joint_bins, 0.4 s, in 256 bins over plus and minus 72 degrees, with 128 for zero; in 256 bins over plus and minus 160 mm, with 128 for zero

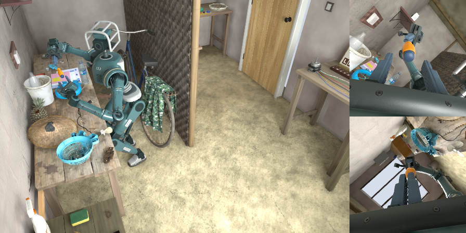R joints 103 52 -63 115 118 -53 -68, 401 -41 454, 26 88 -40, -50 -23 -83, 4. L joints 38 56 -19 113 158 -52 153, 402 150 406, 1 -96 27, -81 15 57, 55. Torso joints 255. Base. Camera 605 1932 1349, -42 -67 -62, -84 53 -1

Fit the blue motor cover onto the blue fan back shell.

128 128 128 128 128 128 128 0 131 127 125 130 126 132 130 128 128 128 128 128
